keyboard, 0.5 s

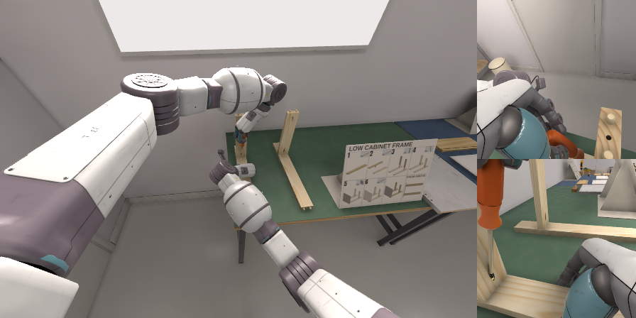R 29 718 598, -7 84 54, 99 1 12, 34, tips 22 20 153, 22 94 155, 9 56 79. L 28 514 647, -4 96 27, 69 -17 70, 11, tips 24 -42 152, 35 -77 154, 9 -70 153. Base. Head 2 46. Camera 1538, 0 72 70, 100 0 0

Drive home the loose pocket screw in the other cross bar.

R> x15 L> a1 f1 s3 k2 e40 j14 x11
